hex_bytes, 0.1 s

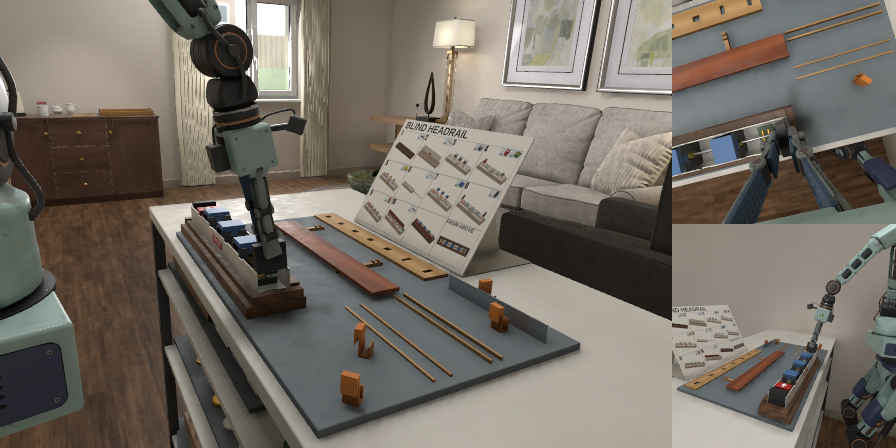R -99 247 729, 19 98 11, 46 0 -89, 15. Base. Camera 371, 1 28 96, 100 -2 0

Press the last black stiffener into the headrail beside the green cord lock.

8098028267FF7BD800FFE800800800
